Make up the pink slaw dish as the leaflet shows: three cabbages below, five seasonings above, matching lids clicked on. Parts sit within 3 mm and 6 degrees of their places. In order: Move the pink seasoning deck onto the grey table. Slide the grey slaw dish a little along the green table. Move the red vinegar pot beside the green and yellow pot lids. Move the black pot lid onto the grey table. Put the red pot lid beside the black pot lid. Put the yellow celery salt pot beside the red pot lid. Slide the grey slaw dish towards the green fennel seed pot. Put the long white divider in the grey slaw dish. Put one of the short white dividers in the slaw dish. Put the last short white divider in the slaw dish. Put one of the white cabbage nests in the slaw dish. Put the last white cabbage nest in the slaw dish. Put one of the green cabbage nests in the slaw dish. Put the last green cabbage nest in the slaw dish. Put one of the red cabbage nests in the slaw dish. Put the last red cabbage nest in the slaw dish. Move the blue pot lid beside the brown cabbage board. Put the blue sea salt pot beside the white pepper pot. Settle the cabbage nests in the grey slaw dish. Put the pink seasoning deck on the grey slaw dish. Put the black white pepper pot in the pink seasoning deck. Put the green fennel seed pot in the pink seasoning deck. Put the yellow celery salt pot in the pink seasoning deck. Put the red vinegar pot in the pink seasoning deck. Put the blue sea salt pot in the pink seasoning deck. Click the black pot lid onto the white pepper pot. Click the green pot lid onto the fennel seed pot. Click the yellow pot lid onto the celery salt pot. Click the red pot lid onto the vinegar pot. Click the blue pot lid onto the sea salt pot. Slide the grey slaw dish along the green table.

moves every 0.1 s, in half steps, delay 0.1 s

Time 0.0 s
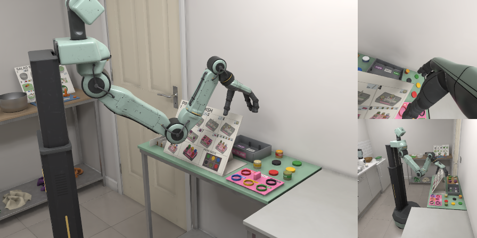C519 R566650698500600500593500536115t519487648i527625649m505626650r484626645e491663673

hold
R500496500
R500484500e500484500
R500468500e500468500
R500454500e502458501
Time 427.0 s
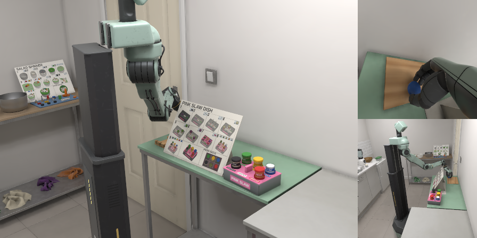C519 R512710802500600500600500508039t520526649i531584650m508583650r486549574e473650709

R545406473497514501500
R557420456497512501500
R561434443r500501499
R565450430
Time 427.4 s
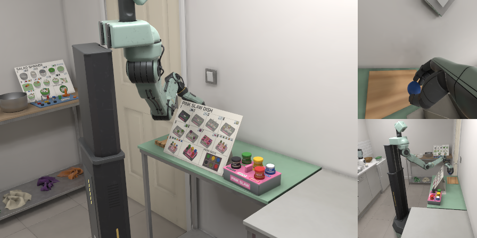C519 R521689796500600500600500499039t520526649i531584650m508583650r486549572e477650709

R568460423497498501500
R568470418497494501500
R569476417498494499500
R568478415500496500500
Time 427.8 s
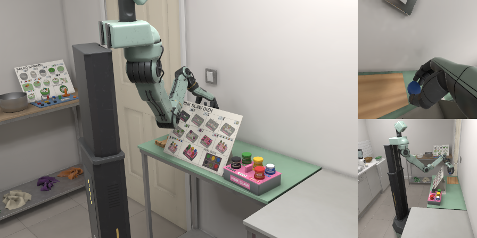C519 R535680779500600500600500501039t520526649i531584650m508583650r486550572e483658699

R569480414499496502500
R569484414497496501500
R568484415498496499500
R566486417500496500500
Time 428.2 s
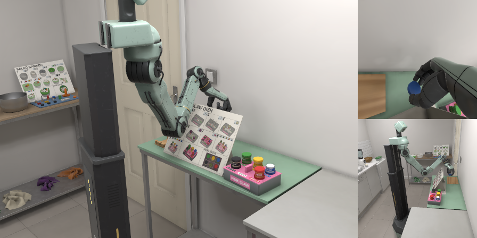C519 R550675760499600500600501505039t520526649i531584650m508583650r486550572e490664689

R568488415
R569488417497498501500
R569488417
R568488418500498500500
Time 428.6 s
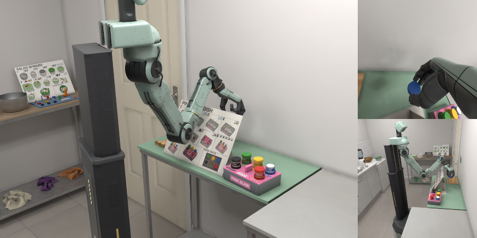C519 R565672741499600499600501508039t520526649i531584650m508583650r486550572e497668679

R566490417
R568492415
R567494413
R561496411
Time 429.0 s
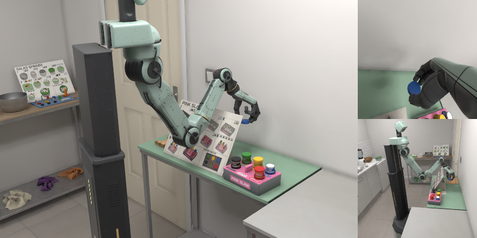C519 R580670722498600500600502509039t520526649i531584650m508583650r486550572e504669671

R553500408
R544508404499500502500
R530518399
R517526398498500499500
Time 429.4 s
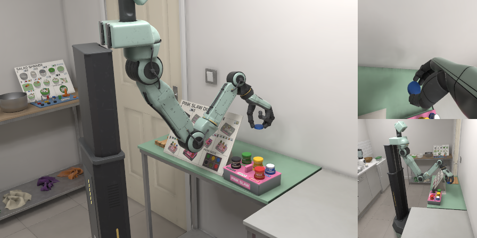C519 R592671701498600500600503509039t520526649i531584650m508583650r486550572e509670661

R508532399499498497500
R503538400
R502544402501496498500
R501550403
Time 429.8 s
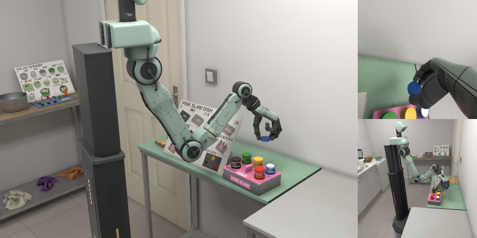C519 R594678678498600500599502510039t520526649i531584650m508583650r486550572e504675648

R501552406499496497500
R499544420
R499534441498498499500
R499522466
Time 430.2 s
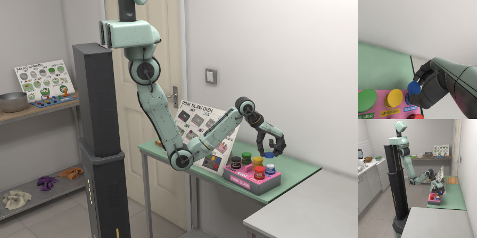C519 R594689656500600500599500514039t520526649i531584650m508583650r486550572e494680637

hold
R501502498
hold
hold
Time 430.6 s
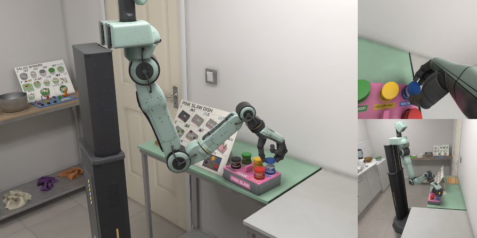C519 R594691653500600500599500514039t520526649i531584650m508583650r486550572e493680637

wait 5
R500498500
hold
hold
hold
